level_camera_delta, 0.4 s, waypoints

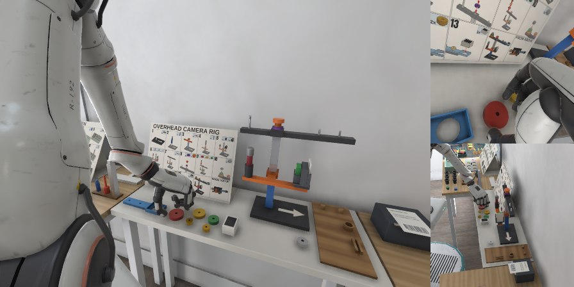R -141 456 596, 0 100 0, 90 0 43, 39, tips 21 24 169, 21 108 170, 9 62 105, -14 57 94, -30 55 85. Camera 481, 0 31 95, 100 -1 0

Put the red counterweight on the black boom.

R500515500500500500501t500500500i500500501m500500500r500500500l501501499
